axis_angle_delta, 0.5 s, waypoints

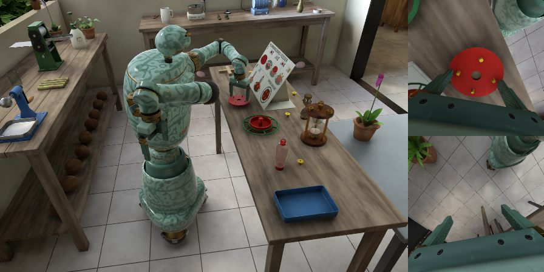R 307 -453 242, 0 0 -100, 0 100 0, 110. L 356 343 51, 0 1 -100, -97 24 0, 101. Base. Camera 807 -1086 845, -36 73 -58, 91 41 -5

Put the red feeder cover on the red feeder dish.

right position: 0.0 0.0 0.0
left position: 0.0 0.0 -0.8; rotation: -0.34 -0.94 -0.06 0.2; gripper: 8.2
base: 0.0 0.0 0.0
